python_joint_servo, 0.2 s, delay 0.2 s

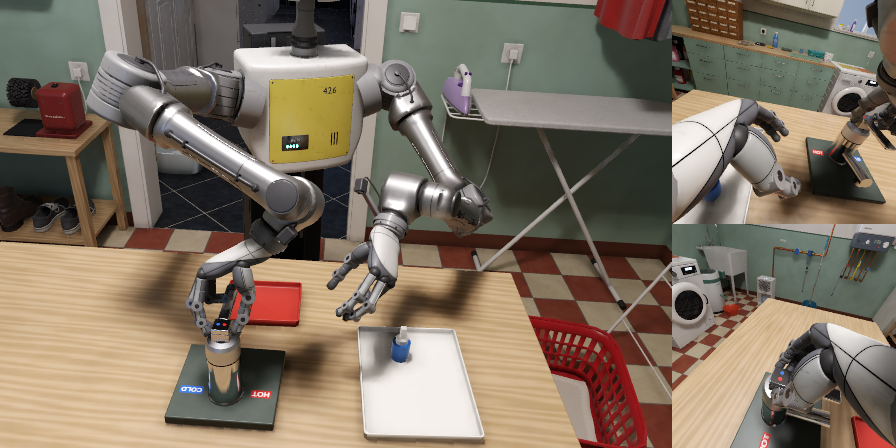R joints 102 57 -105 86 -103 100 -11, 667 -346 169, 41 -19 -89, -42 -91 0, 28, tips 15 27 134, 26 70 136, 6 73 135, -11 44 71. L joints 51 19 -29 95 -137 68 -115, 639 -131 153, -6 -70 -71, -100 8 0, 67, tips 12 -9 134, 26 -92 136, 7 -92 135, -11 -43 72. Torso joints 664. Base. Camera 1333 -454 773, -78 35 -52, 37 93 6
right.servo_j([1.776, 0.991, -1.828, 1.510, -1.797, 1.738, -0.187])
right.gripper.move(0.028)
right.move_thumb(0.015, 0.027, 0.134)
right.move_index(0.026, 0.070, 0.136)
right.move_middle(0.006, 0.073, 0.135)
right.move_ring(-0.011, 0.044, 0.071)
left.servo_j([0.899, 0.325, -0.513, 1.659, -2.387, 1.186, -2.003])
left.gripper.move(0.067)
left.move_thumb(0.012, -0.009, 0.134)
left.move_index(0.026, -0.092, 0.136)
left.move_middle(0.007, -0.092, 0.135)
left.move_ring(-0.011, -0.043, 0.072)
torso.move(0.664)
base.move(0.000, 0.000, 0.000)

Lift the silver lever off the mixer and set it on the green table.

right.servo_j([1.775, 0.991, -1.828, 1.510, -1.798, 1.735, -0.186])
right.gripper.move(0.009)
right.move_thumb(0.016, 0.043, 0.130)
right.move_index(0.025, 0.058, 0.133)
right.move_middle(0.006, 0.064, 0.133)
right.move_ring(-0.011, 0.044, 0.069)
left.servo_j([0.899, 0.325, -0.513, 1.658, -2.386, 1.185, -2.004])
left.gripper.move(0.068)
left.move_index(0.026, -0.093, 0.135)
